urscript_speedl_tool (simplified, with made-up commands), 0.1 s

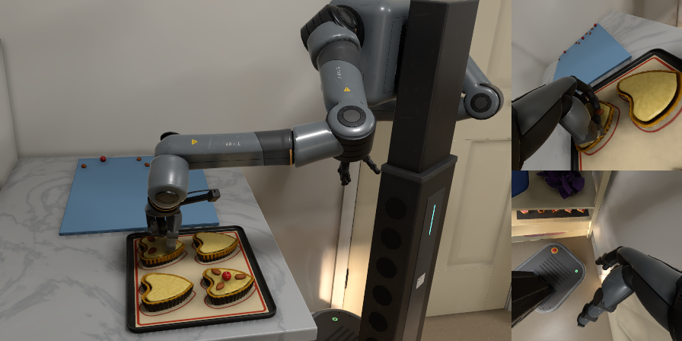R 365 650 1562, 37 84 -39, -75 52 41, 96, tips 17 -13 122, 29 106 123, 6 107 125, -18 107 121. L -165 583 981, 0 100 0, 35 0 -94, 1, tips 17 -32 107, 25 -56 109, 6 -44 65, -13 -42 58. Base. Camera 1432, 1 38 92, 100 -4 0

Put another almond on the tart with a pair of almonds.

right: speedl(in_tool([0.000, 0.000, 0.000, 0.00, 0.00, 0.00]), a=5)
right: rq_move(0)
right: set_thumb([0.000, 0.000, 0.000])
right: set_index([0.000, 0.000, 0.000])
right: set_middle([0.000, 0.000, 0.000])
right: set_ring([0.000, 0.000, 0.000])
left: speedl(in_tool([0.000, 0.000, 0.000, 0.00, 0.00, 0.00]), a=5)
left: rq_move(255)
left: set_thumb([-0.005, 0.020, 0.005])
left: set_index([0.000, -0.020, 0.010])
left: set_middle([0.000, 0.000, 0.000])
left: set_ring([0.000, 0.000, 0.000])
set_base([0.000, 0.000, 0.00])
